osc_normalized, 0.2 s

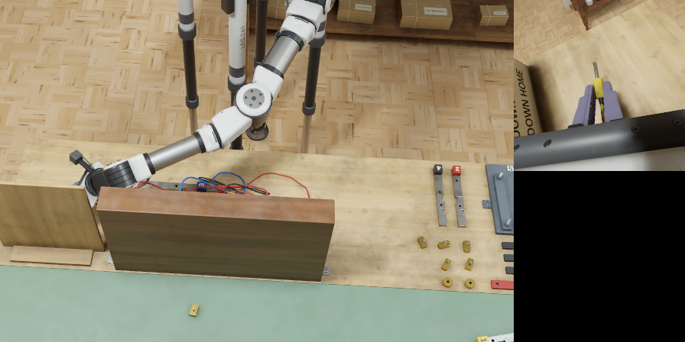R 216 -764 58, -60 -40 -70, -56 83 0, 13. Base. Camera 1234 -1006 1596, -42 36 -83, 61 79 3

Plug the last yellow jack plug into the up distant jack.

[0.098, 0.100, 0.271, -0.002, -0.003, 0.102, 1.00, 0.000, 0.000, 0.000]
